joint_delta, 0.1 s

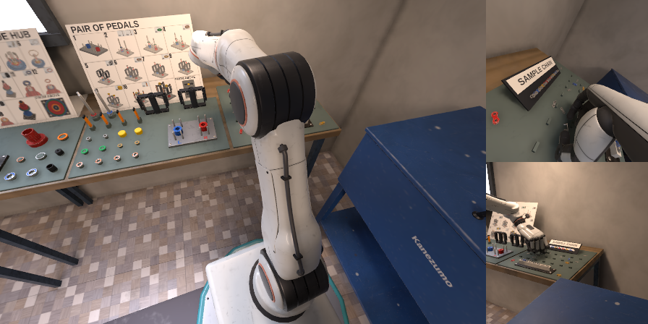R joints -1 23 85 -69 94 81, 652 -155 3, 5 -4 -100, -13 -99 4, 15, tips 24 41 154, 25 93 157, 9 62 105, -14 58 93, -30 56 84. Torso joints 251. Base. Camera 13 110 510, 59 -21 -78, -36 -93 -1

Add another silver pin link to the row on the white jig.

R500501505502492508501t500500500i500500500m500500500r500500499l500499500 B500500500
